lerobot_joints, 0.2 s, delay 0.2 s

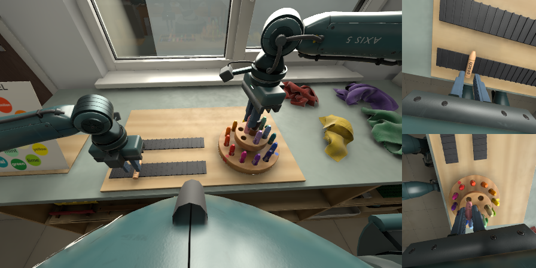R joints 112 43 -103 114 -75 86 -29, 405 -156 177, 1 1 -100, 99 12 1, 14. L joints 76 56 -84 130 80 -90 74, 339 190 63, 0 -1 -100, 1 -100 1, 21. Torso joints 281. Base. Head -3 49. Camera 107 -4 466, 66 -3 -75, -5 -100 0
{"right_j1.pos": 111.6, "right_j2.pos": 43.5, "right_j3.pos": -102.6, "right_j4.pos": 113.7, "right_j5.pos": -74.9, "right_j6.pos": 85.7, "right_j7.pos": -29.2, "right_grip.pos": 13, "left_j1.pos": 75.7, "left_j2.pos": 55.6, "left_j3.pos": -84.0, "left_j4.pos": 129.8, "left_j5.pos": 80.2, "left_j6.pos": -90.2, "left_j7.pos": 74.1, "left_grip.pos": 20, "t1.pos": 281.2, "forward.pos": 0.0, "left.pos": 0.0, "turn_left.pos": 0.0, "pan.pos": -2.9, "tilt.pos": 48.7}

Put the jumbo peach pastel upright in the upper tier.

{"right_j1.pos": 110.5, "right_j2.pos": 43.0, "right_j3.pos": -105.3, "right_j4.pos": 114.6, "right_j5.pos": -77.0, "right_j6.pos": 82.5, "right_j7.pos": -28.3, "right_grip.pos": 8, "left_j1.pos": 73.0, "left_j2.pos": 55.3, "left_j3.pos": -85.9, "left_j4.pos": 128.8, "left_j5.pos": 76.3, "left_j6.pos": -87.9, "left_j7.pos": 73.2, "left_grip.pos": 20, "t1.pos": 281.6, "forward.pos": 0.0, "left.pos": 0.1, "turn_left.pos": 0.0, "pan.pos": -2.9, "tilt.pos": 48.7}
